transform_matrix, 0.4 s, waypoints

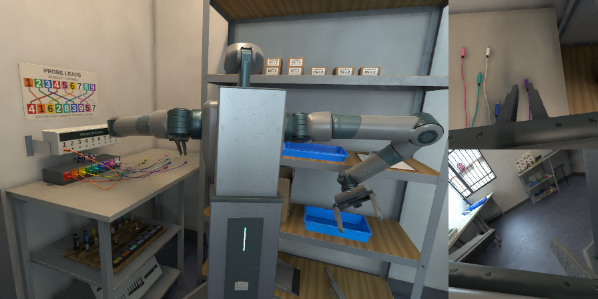R -118 -428 819, -89 31 -33, 45 66 -60, 128. L 693 292 876, 47 -14 -87, -28 -96 0, 22. Base. Camera -889 128 1235, 98 -7 -20, -6 -100 4
right matrix: -0.037 0.451 -0.892 -0.118 0.681 0.664 0.307 -0.428 0.731 -0.596 -0.332 0.819; gripper: 0.128
left matrix: 0.837 -0.275 0.473 0.693 -0.238 -0.961 -0.139 0.292 0.493 0.004 -0.870 0.876; gripper: 0.022
base: 0.000 0.000 0.000

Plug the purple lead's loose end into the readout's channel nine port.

right matrix: -0.037 0.451 -0.892 -0.119 0.680 0.665 0.308 -0.427 0.732 -0.595 -0.332 0.819
left matrix: 0.832 -0.283 0.478 0.708 -0.245 -0.959 -0.142 0.276 0.498 0.001 -0.867 0.861; gripper: 0.021
base: -0.001 0.000 0.001
